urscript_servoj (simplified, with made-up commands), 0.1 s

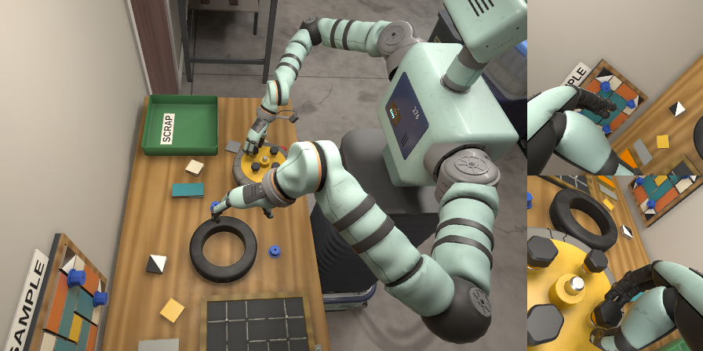R joints 48 56 -66 114 65 -59 46, 421 -123 1005, -2 -1 -100, 73 69 -2, 32, tips 12 17 104, 20 62 105, 6 62 105. L joints 78 79 -51 109 108 -97 79, 487 278 1310, 0 0 -100, -100 0 0, 81, tips 13 10 103, 20 -89 104, 5 -89 105. Torso joints 408. Base. Camera 523 581 1898, -11 -55 -83, -99 7 9
right: servoj([0.8460, 0.9719, -1.1445, 1.9896, 1.1335, -1.0245, 0.7980])
right: rq_move(154)
right: set_thumb([0.012, 0.017, 0.104])
right: set_index([0.020, 0.062, 0.105])
right: set_middle([0.006, 0.062, 0.105])
left: servoj([1.3683, 1.3847, -0.8956, 1.9030, 1.8817, -1.6980, 1.3740])
left: rq_move(0)
left: set_thumb([0.013, 0.010, 0.103])
left: set_index([0.020, -0.089, 0.104])
left: set_middle([0.005, -0.089, 0.105])
set_torso([0.408])
set_base([0.000, 0.000, 0.0000])

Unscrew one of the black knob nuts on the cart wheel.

right: servoj([0.7701, 0.8626, -1.0815, 2.0720, 0.9232, -1.4608, 1.5083])
right: rq_move(156)
right: set_thumb([0.012, 0.018, 0.104])
right: set_index([0.020, 0.061, 0.105])
left: servoj([1.3674, 1.3844, -0.8955, 1.9022, 1.8804, -1.6969, 1.3729])
set_base([0.000, 0.000, -0.0001])
